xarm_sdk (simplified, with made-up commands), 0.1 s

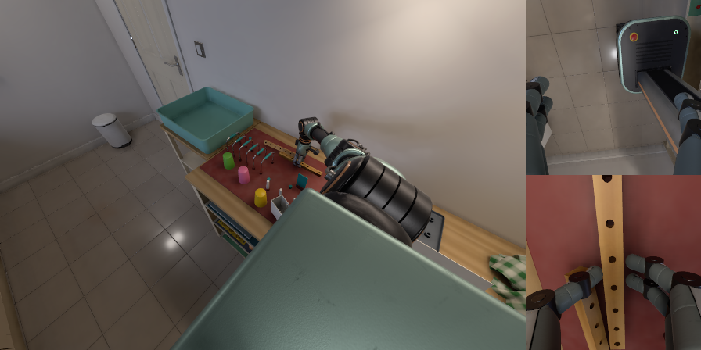R 368 -701 891, 0 -2 -100, -2 100 -2, 23, tips 0 -20 144, 12 21 147, -12 21 147. L 144 261 867, -5 -4 -100, -15 -99 5, 126, tips 0 75 145, 12 -74 147, -12 -74 147. Base. Head -50 51. Camera 97 -56 1602, 40 -49 -78, -77 -64 0
right.set_servo_cartesian([368.2, -700.7, 891.3, -179.0, 0.0, -178.6])
right.set_gripper_position(158)
right.move_thumb(0.0, -19.7, 144.4)
right.move_index(11.5, 20.9, 146.6)
right.move_middle(-11.5, 20.9, 146.6)
left.set_servo_cartesian([144.0, 261.0, 866.6, 177.4, 2.5, -9.0])
left.set_gripper_position(850)
left.move_thumb(0.0, 75.1, 145.4)
left.move_index(11.5, -74.1, 146.5)
left.move_middle(-11.5, -74.1, 146.5)
base.move(0.0, 0.0, 0.0)
head.move(-50.4, 51.0)

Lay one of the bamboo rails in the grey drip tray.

right.set_servo_cartesian([369.7, -702.1, 885.5, -180.0, 0.0, -178.6])
right.set_gripper_position(139)
right.move_thumb(0.0, -22.7, 145.4)
right.move_index(11.5, 15.9, 146.6)
right.move_middle(-11.5, 15.9, 146.6)
left.set_servo_cartesian([146.0, 258.4, 867.8, 177.5, 2.6, -9.0])
base.move(0.2, 0.0, 0.0)
head.move(-50.3, 51.0)
